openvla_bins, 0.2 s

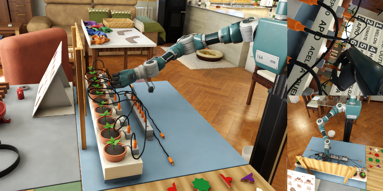R -166 -50 1222, -91 17 39, -32 34 -88, 0, tips 18 35 106, 19 56 108, 6 46 62, -10 43 55, -22 42 50. Base. Camera 1414, 5 -91 -42

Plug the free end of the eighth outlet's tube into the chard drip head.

128 129 129 132 128 128 1 128 128 128 128 128 128 128 128 128 128 128 128 128 128 128 128 128 128
